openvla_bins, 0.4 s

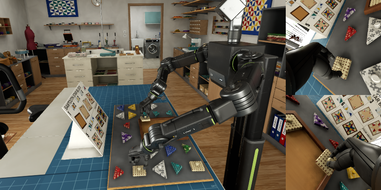R 13 128 1234, 0 94 34, -94 11 -31, 4, tips 12 26 105, 14 48 106, 6 37 55, -8 36 48, -18 34 44. L -14 288 836, 1 94 34, 83 18 -53, 24, tips 12 -14 104, 12 -65 106, 6 -37 62, -8 -33 55, -18 -33 50. Base. Camera 597, -2 -94 -33

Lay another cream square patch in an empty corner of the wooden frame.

129 129 128 128 131 128 0 128 128 128 128 128 128 128 128 128 128 128 128 128 128 128 128 129 129 128 128 128 61 128 125 128 128 131 128 128 128 128 128 128 128 128 128 128 128 128 128
